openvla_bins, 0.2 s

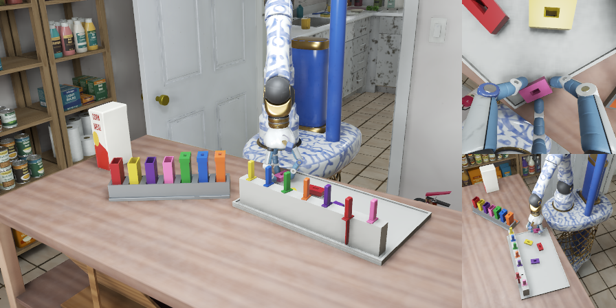R 146 58 1451, 7 93 36, -95 -5 31, 42, tips 0 -30 146, 26 14 146, -25 14 146. Base. Camera 1611, -4 -92 -38

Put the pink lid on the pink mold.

128 129 128 128 128 128 76 128 128 128 128 128 128 128 128 128 128 128 128
